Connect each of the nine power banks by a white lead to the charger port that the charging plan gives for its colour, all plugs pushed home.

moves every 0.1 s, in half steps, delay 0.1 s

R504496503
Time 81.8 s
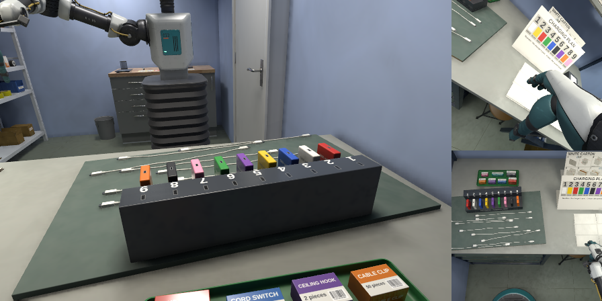C523 R324525456500600500521500402096t515488623i521606624m504606625r487607622l472604602e316459558

Rm500498500
R501496504i498500500m500481499r500489501l500498501
Ri496500500m500456485r500458494l502476507
Ri495500500m502444462r502436467l506446496
Ri496500500m502457456r503447447l507438468
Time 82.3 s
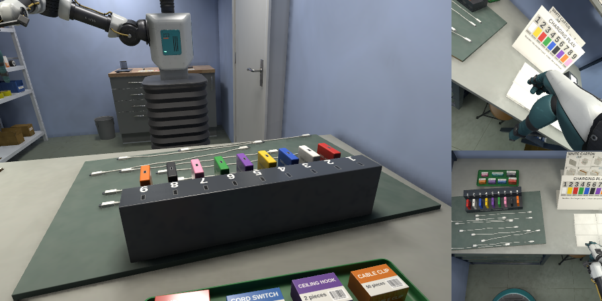C523 R324525456500600500521500402081t515488623i518606624m504563611r488565615l474579609e316459559

Rm502480467r502475452l504460454
Rl502486464
Rm500498493
Rt500501501i500498501m500500495r500500497l501501493
R504496503t500512502i500484500
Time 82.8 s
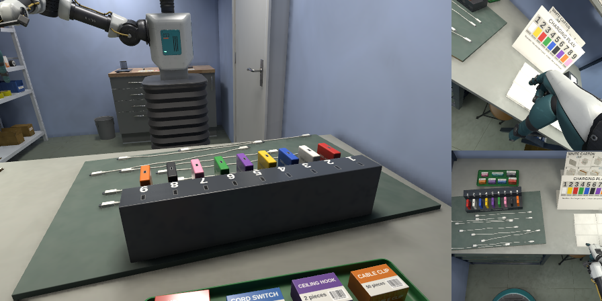C523 R324525456500600500521500402071t515488623i515605624m506543576r490540567l479538563e316459559

R504492503t500511501
Rt500514501
Ri500489486
Ri501488483
Rt500501497i501490485
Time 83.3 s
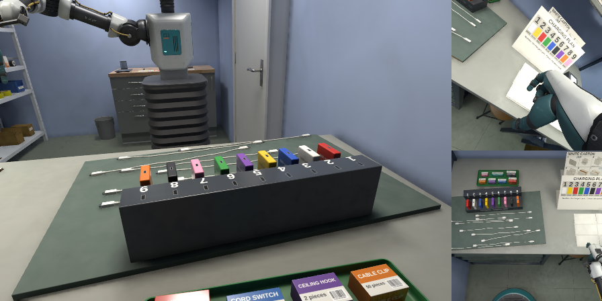C523 R324525456500600500521500402042t515504625i516580614m506543574r490540566l479539559e317459558

Rt500504494i501491494
Rt501510486i501490499
Rt500511483i501488500
R503494505t500510487i500495500
R505492507t500509493i500495500
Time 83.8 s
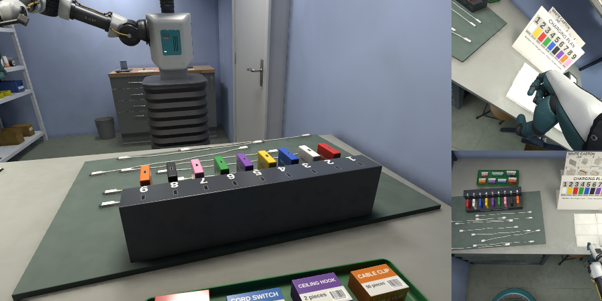C523 R324524456500600500521500402023t516516608i517566608m506543574r490540566l479539559e317459559

Rt501510498
Rt502511499
Rt501508500i500499500
Rt500503499i501493497m500500499r500500499l500500499
Rt500501500i500499500m500500501r500500501l500499500
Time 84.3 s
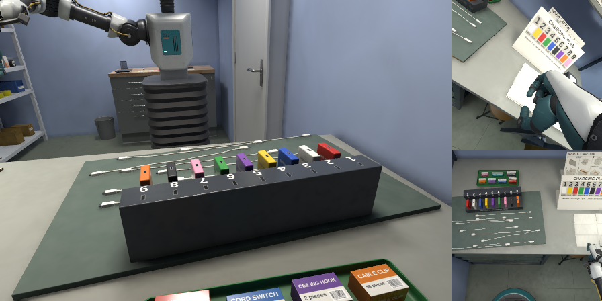C523 R324524456500600500521500402009t517529606i518563608m506543574r490540565l479539559e316459559

Rt500501500m500500501r500500501
Rt500499500l500500501
R503502507t501501500
R504508513502500498500t500501500i500501500
R507514520507502495500
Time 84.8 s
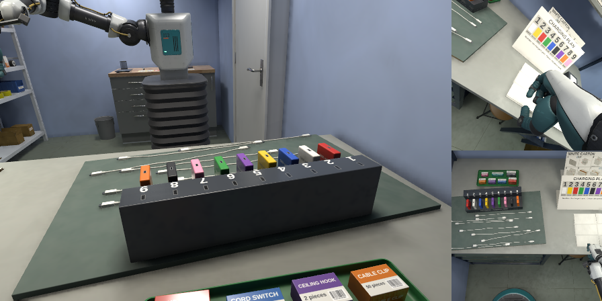C523 R324525457501600501521501402008t518530606i518563608m506543574r490540566l478539560e315461560

R509520526507502495500
R515526529509502496500
R519530530509502494500
R525530529509504494500
R533530529509504494500
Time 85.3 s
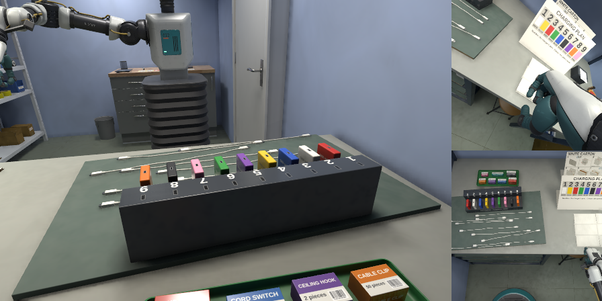C523 R328532464506599508519507402008t517531606i518564608m506543574r490540566l478539560e310474563

R540526526507504495500
R545522521505504497500e492604500
R552518514503506496500e500606498
R555510508501506496500e510598490
R558502505499508496500
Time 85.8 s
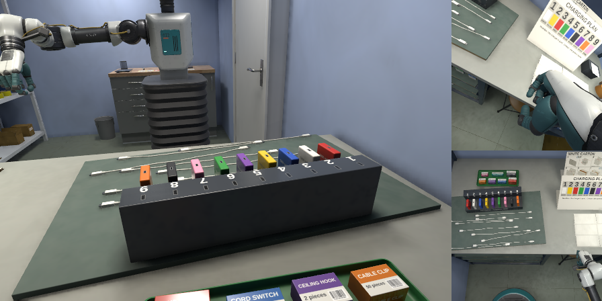C523 R339538468510599512515510402008t517531606i518564608m506543574r490540566l478539560e309499564

R557492500496508497500
R557486499494510497500
R556480496493510497500
R550478495493510497500
R543476496493510497500
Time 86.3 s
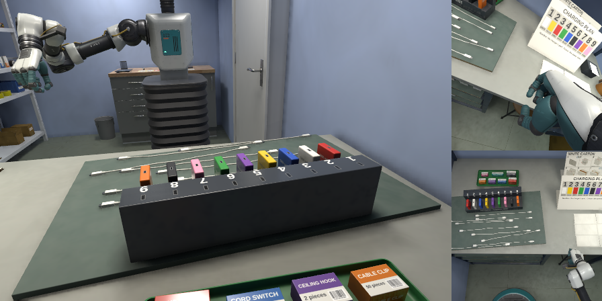C523 R353535467514599506506505400008t517531606i518564608m506543574r490540566l478539560e316519557

R537476497494510497500
R531478498494508497500
R523484498496506497500
R514490501
hold
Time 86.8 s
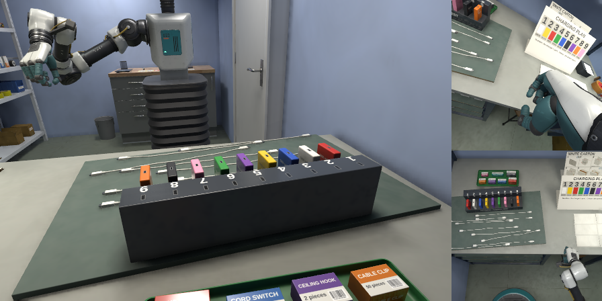C523 R359531466517599501500501400008t517531606i518564608m506543574r490540566l478539560e323527552

hold
hold
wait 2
R502496498
hold
hold
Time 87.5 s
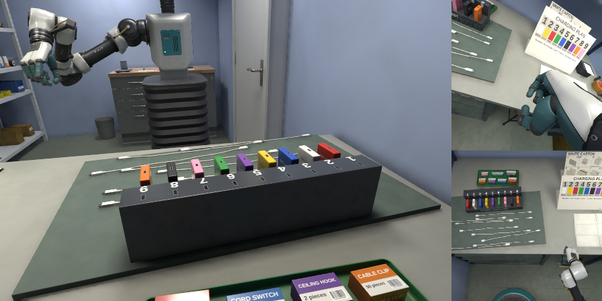C523 R359531466517599501500501400008t517531606i518564608m506543574r490540566l478539560e324528551

hold
hold
B504503503
B512508507
B520513512
B527518517
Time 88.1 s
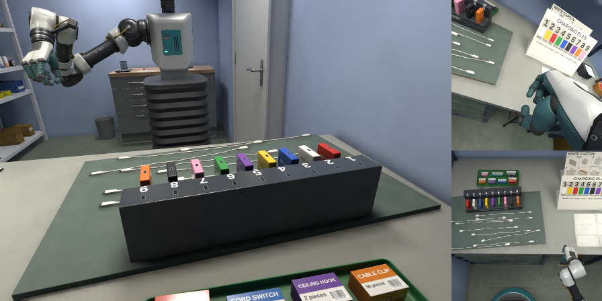C523 R365531462517599501502500400008t517531606i518564608m506543574r490540566l478539560e329528545

B534524521
B540528524
B543530527
B545531529
B547532530
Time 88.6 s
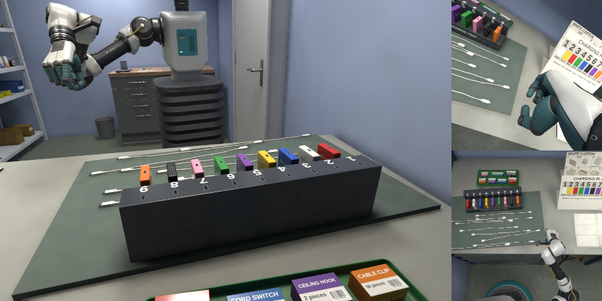C523 R400531437516599503512501401008t517531606i518564608m506543574r490540566l478539560e355528518

B546532529
B544531527
B541528525
B536524523
B530521519
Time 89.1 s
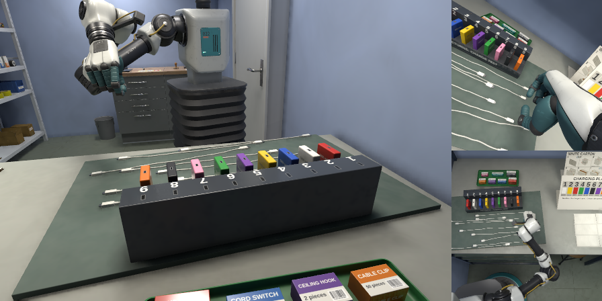C523 R438531416516599505522501402008t517531606i518564608m506543574r490540566l478539560e384528492

B523516514
B515510510
B508505505
hold
hold
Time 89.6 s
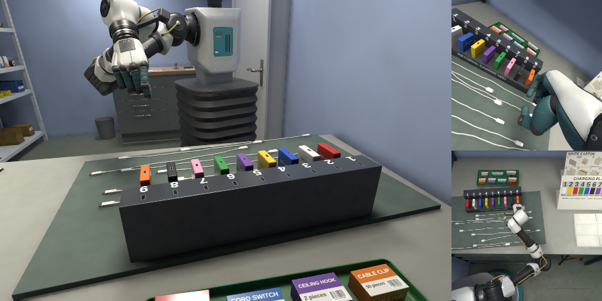C523 R450531410516599505525501403008t517531606i518564608m506543574r490540566l478539560e393527485

hold
hold
hold
hold
hold
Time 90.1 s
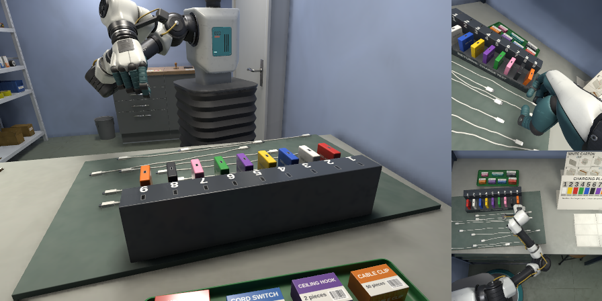C523 R450531410516599505525501403008t517531606i518564608m506543574r490540566l478539560e394528484

hold
R503518496495500505500
R506542489490498510500
R510570488486498518500
R512588490485498524500
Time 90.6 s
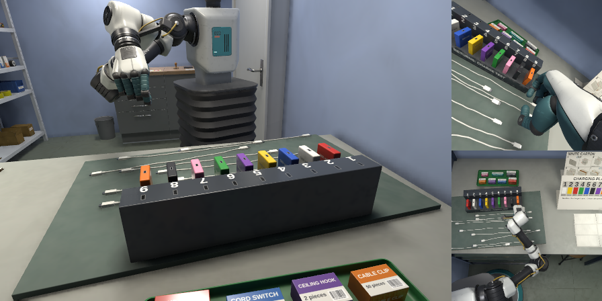C523 R450539408510600500526497403008t517531606i518564608m506543574r490540566l478539560e401537486

R514604501486498530500
R512606514489500535500
R511596529494502533500
R510578534496502530500
R508558534500500524500
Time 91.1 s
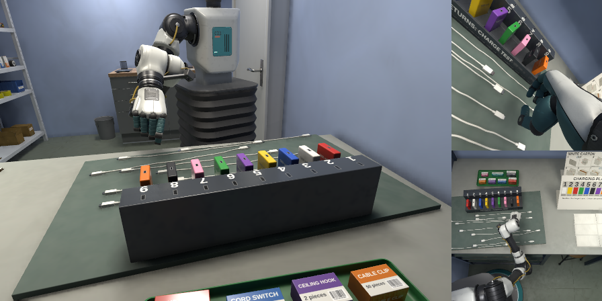C523 R452564411484598492526497404008t517531606i518564608m506543574r490540566l478539560e425560498

R505540527501500518500
R503518517502500513500
hold
hold
R502498502
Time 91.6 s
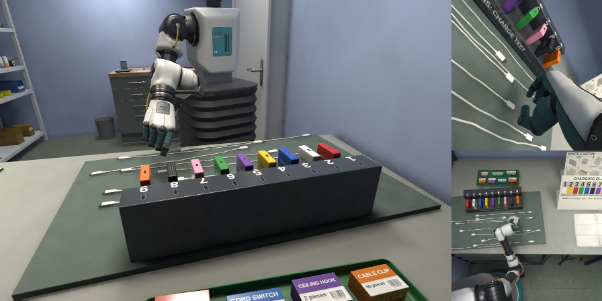C523 R452569415475596493527500404008t517531606i518564608m506543574r490540566l478539560e432564503

hold
R502500502498500502500
R504504501496500509500
R504512501495500517500
R504516501492500523500
R504520503491500527500
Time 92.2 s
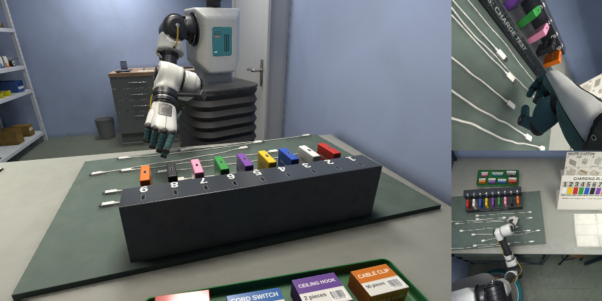C523 R452571414467594491527500404008t517531606i518564608m506543574r490540566l478539560e439567506

R503524505490498531500
R504524503490498533500
R504526503489498535500
R504526503490500531500
R504528503494500521500
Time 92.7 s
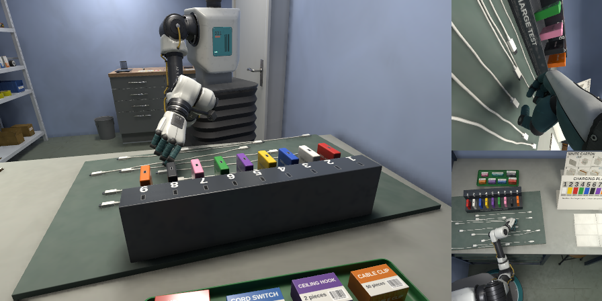C523 R452578414444581483528500404008t517531606i518564608m506543574r490540566l478539560e451570514

R504524503496500511500
R502520502
R502514502
R500508502
hold
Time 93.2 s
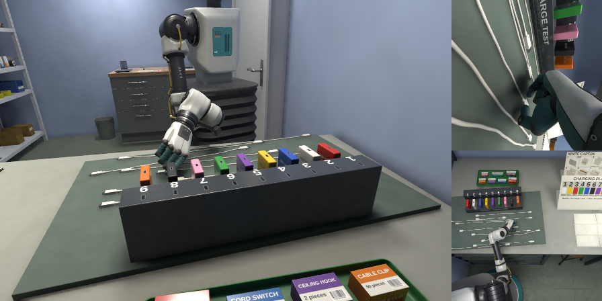C523 R452583414438576482528499404008t517531606i518564608m506543574r490540566l478539560e452570517

R502500502
hold
hold
R502498502
R502496502
hold
Ri500499500
R500496502500500502500
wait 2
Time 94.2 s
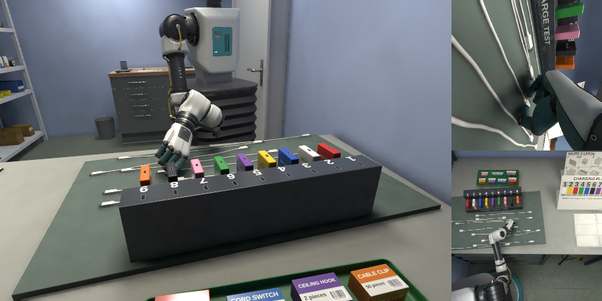C523 R452584414437576482528500404007t517531606i518563608m506543574r490540566l478539560e452571517

Rt500505500i500495500
hold
Ri501495500
R502496502i501495500
Rt500498499i500498499
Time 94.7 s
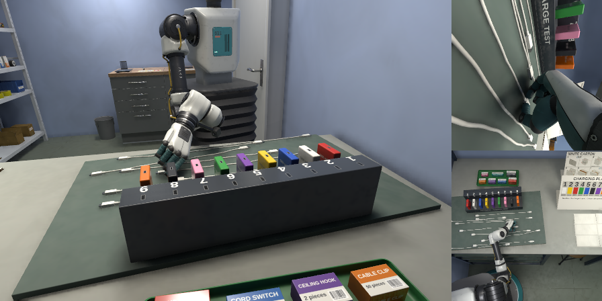C523 R452583414437576481528499404001t517535607i518559609m506543574r490540566l478539560e452570517

Rt501500498i501497497m500500498r500500498l501500498
Rt501504497i501495496m500500497r500500497
Rt501503498i501497498m500500497l501500497
Rt500503500i500498500m500500497r500500497l501500497
Rm500500497r500500497
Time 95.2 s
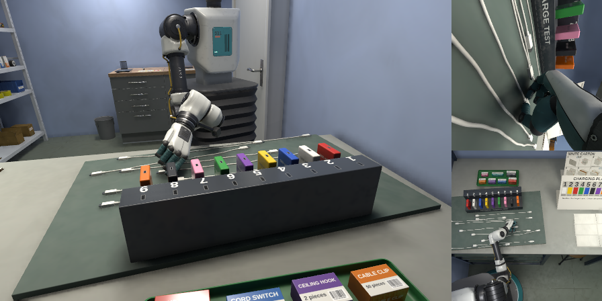C523 R452583414437576482528500404001t518534605i519558607m506543571r490540563l479539557e452571517

Rm500500497r500500497l500500498
Rt500503499i500497499m500500497r500500497l500500498
hold
Ri500496499m500501498r500501498l500501498
hold
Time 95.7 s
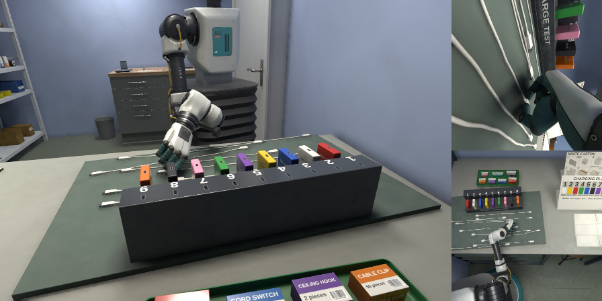C523 R452583414437576482528500404001t517534606i518558608m506543567r490540560l479539554e452571517

hold
R500492502
R500488502m500500499r500502499l500501500
R502482500
R502480502
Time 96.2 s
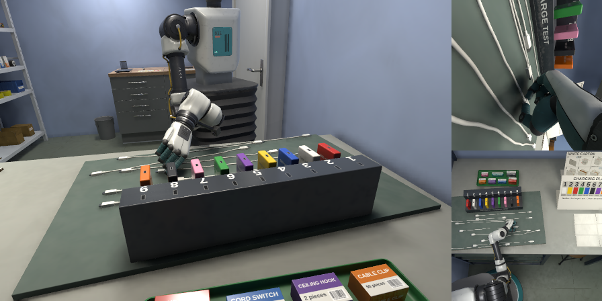C523 R452582414437576482528500404001t517534606i518557608m506544566r490542558l478541553e452570516

R502484502
hold
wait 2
Rt501506497i501494497
Rt501510495i502491494
Rt501511494i502489494m500500499r500500499l500500499
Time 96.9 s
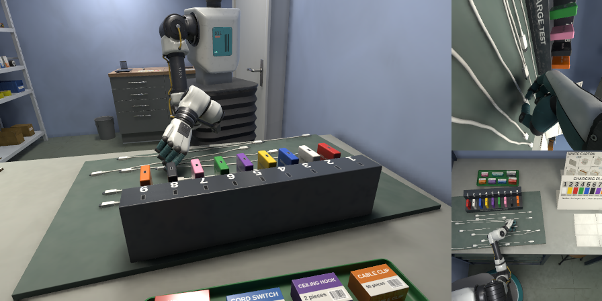C523 R452580414437576482528500404001t518534606i518557608m506544565r490542558l478541553e453570516

Rt501512494m500501498
Rr500501498l500501498
hold
Rm500500499
R502500502
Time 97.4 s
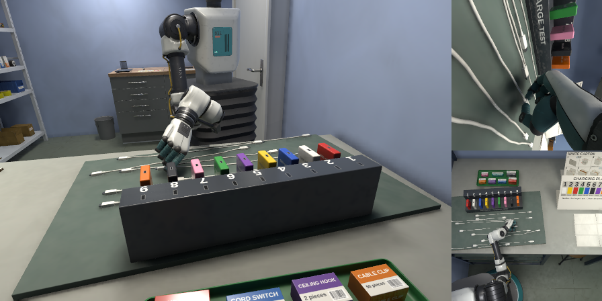C523 R452580414437576482528500404001t517535606i518557608m506545563r490543556l478542551e453570516

R502506502
R502510502
R502510502
R502508502t501506497i501494497
Rt500499500i500499500
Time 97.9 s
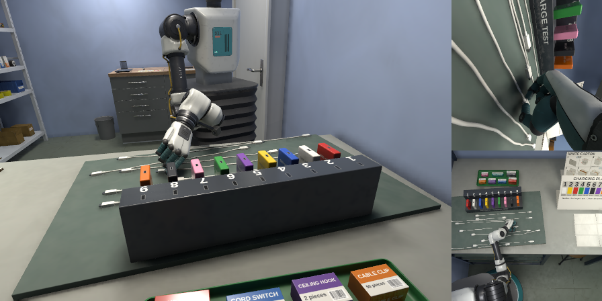C523 R452583414437576482528500404001t517534606i518557608m506545563r490543556l478542551e452570517

Rt500498500i500502500
Rt500495501i499505500
Rt500495500i499505500
Rt500497500i499505500m500500501r500499501l500500501
R500496502t500500499m500499505r500498503l501498503
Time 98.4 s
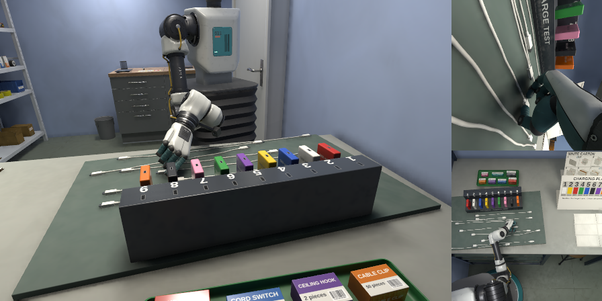C523 R452583414437576482528500404010t517529607i518562609m506545563r490543556l478542551e452570517

Rt500501500i500501499m500500506r500499503l501497504
Rm500500506r500498506l500499503
Rm500500506r500500504l500499502
Rm500500502r500500504l500500502
Rm500500502r500500503
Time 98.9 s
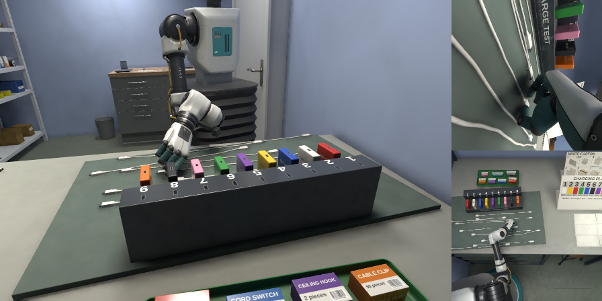C523 R452583414437576482528500404009t517530607i518564608m506544571r490541563l478540556e452570517

Rm500500502l500500502
Rt500505500i500495500m500499503r500499503l501499503
hold
hold
Rt500502500i501495500
Ri501495500
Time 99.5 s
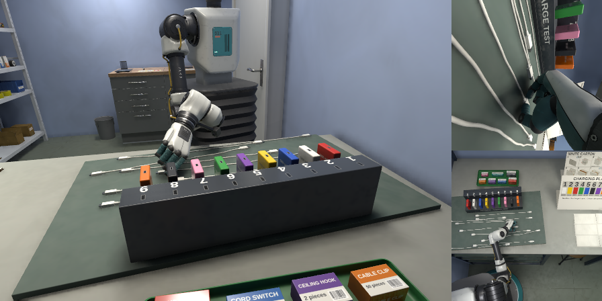C523 R452583414437576482528500404002t517534607i518559608m506543574r490540566l479539559e452570517

Rt500498499i500498499r500500499
Rt501502497i501497497m500500498r500500498l500501499
Rt501506496i501495496m500500497r500500497l500500497
Rm500500497r500500497l501500497
Rt501507497i501493497m500500497r500500497l501500497
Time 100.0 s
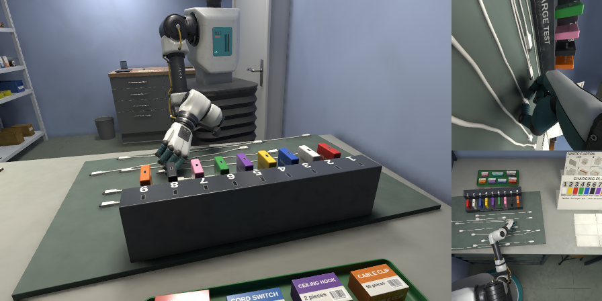C523 R452583414437576482528500404001t518534606i519557607m506543572r491540564l479539557e452570517

Rt501507497m500500497r500500497l501501498
Rm500500497r500500497l500500498
Rt501508497m500500497r500500497l500500498
Rm500500497r499500497l500500498
hold
Rm500500497r500501498l500501498
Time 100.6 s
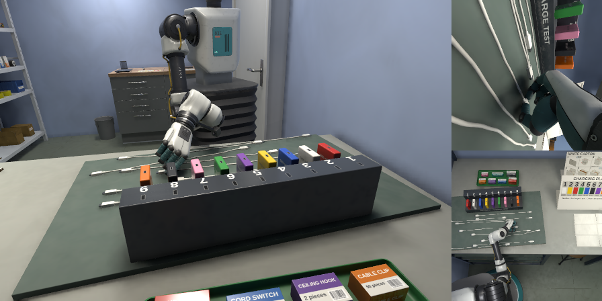C523 R452583414437576482528500404001t518534606i519557608m506543566r490540559l479540553e452570517

R502496502
R502492502
R500486500m500501499r499501499l500501499
R500480500
R502480502
Rm500501499r500501499l500501500
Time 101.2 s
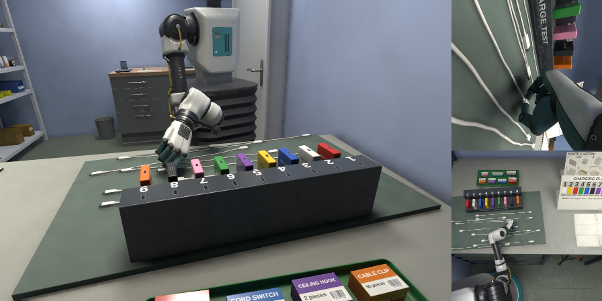C523 R452581414437576482528500404001t518534606i519557608m506544563r490541557l478541551e453570516

R502494502
hold
hold
Rt501513492i502487492m500500501r500501500
Rt502521487i504481487
Rt503523484i504479484
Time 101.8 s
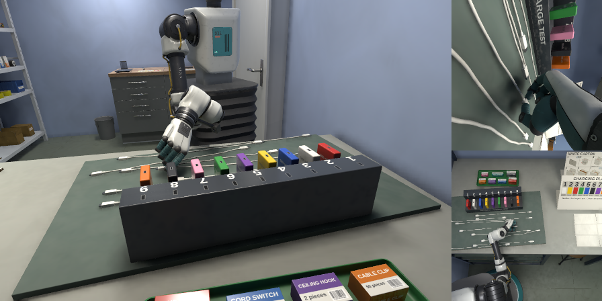C523 R452580414437576482528500404001t518535606i521557608m506545563r490542556l478542551e453570516

Rt503524484i502478484
Rt504524484m500500499
Rt504523485i504479485r500500499
Rt504519488i504482488r500501499l500500499
R502486502500500498500t504518489i503483488
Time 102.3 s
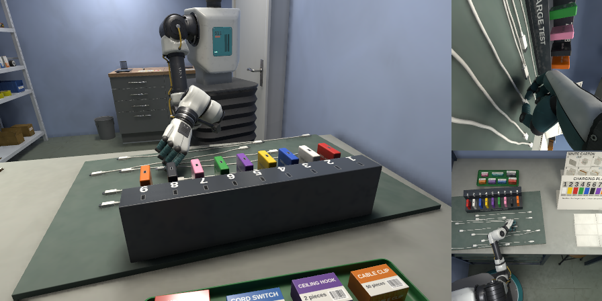C523 R452580414437576482528500404001t517535607i519557609m506545563r490543556l478542551e453570516

R506466501501500496500t503515491i503486491
R519456495500500488500
R543462488503502474500
R564472482505502460500t502516490i503486491
R579476480507502452500
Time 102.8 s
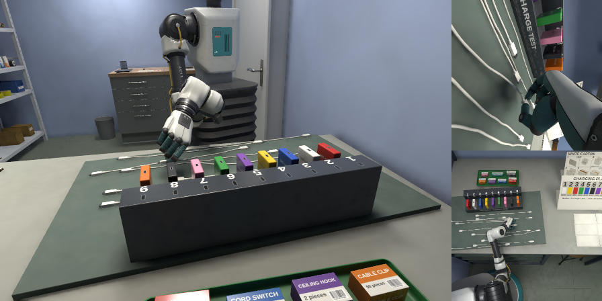C523 R458574413447583483527497404001t518534607i518556608m506545563r490544556l478542550e457568509

R587472482510502449500t502517489i503485490
R592466485512500447500l501500501
R594458487512498449500t502519488i503483488
R595452491511496451500t503519488
R594446497513496454500t503521486i503481486
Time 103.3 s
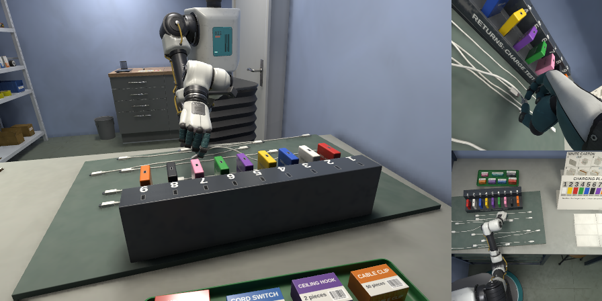C523 R482567408487599491525495403001t518534607i519556608m506545563r490544556l478542551e465562499

R591442501514494456500t504523484i504479484
R589436504514492458500t504525483i505478483
R584432510516490460500
R584432508515488462500t504525482i505478483
R586434498515486462500
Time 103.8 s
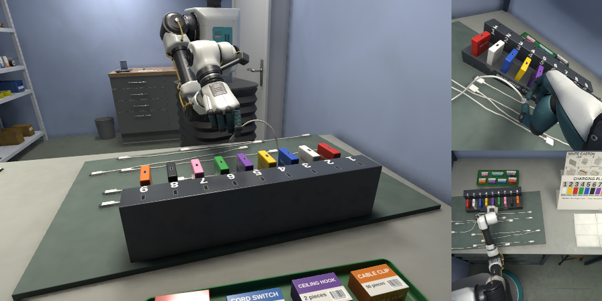C523 R505552409524597504529497404001t518534608i519556608m506545563r490544556l478542551e472554490

R586446477514488460500
R582464454514490458500
R573478436514496456500
R563484426515500452500
R547494434514504458500
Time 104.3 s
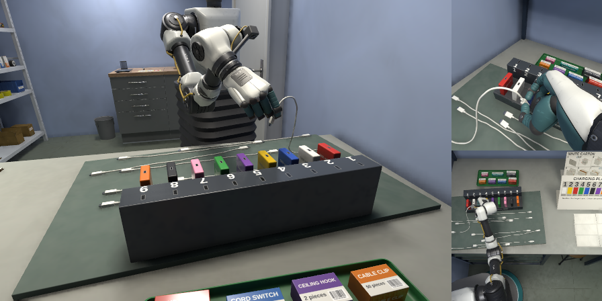C523 R527542399555581519536497407001t518534608i519556608m506545562r490544556l478542551e472543478

R528508450510506469500
R514520468505504483500
R505524483501502492500
R503518494
R502508500
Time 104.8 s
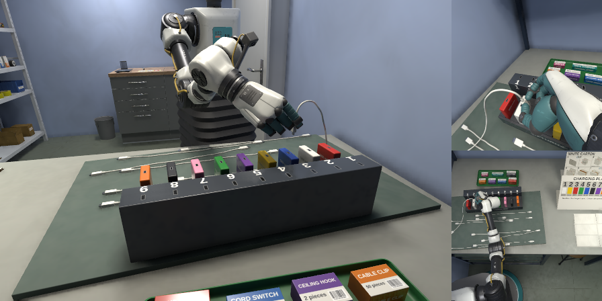C523 R533545389570567523534497406001t518534608i519556608m506545562r490544556l478542551e470540474

hold
hold
hold
R514500501500502498500
R529506497501502496500
R542510496501500494500
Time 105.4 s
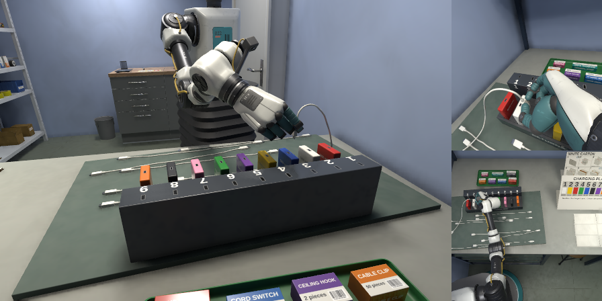C523 R535546389571567523533497406001t518534608i519556608m506545562r490544556l478542551e471540475

R544514494501500494500
R529514497
R512510500500502498500t504525480i505479484
R502506502
R501506504
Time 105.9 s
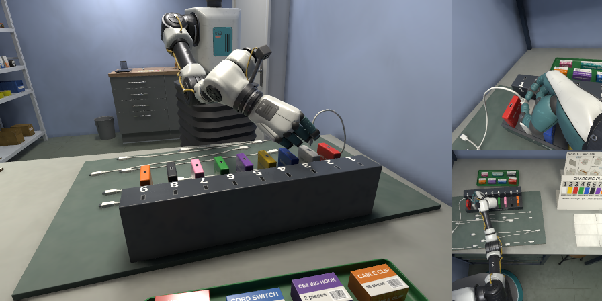C523 R542550387573564523533496406001t518534608i519556608m506545562r490544556l478542551e474538474

hold
hold
hold
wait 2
R499494504
hold
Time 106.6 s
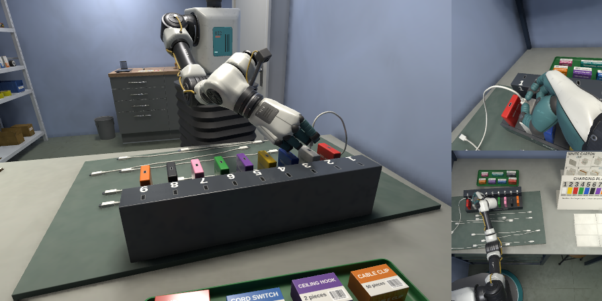C523 R542551387573564523533496406001t518535608i519556608m506545562r490544556l478542551e475538475

R499496504
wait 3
R502498502
R502502502
R502502502
R501502504
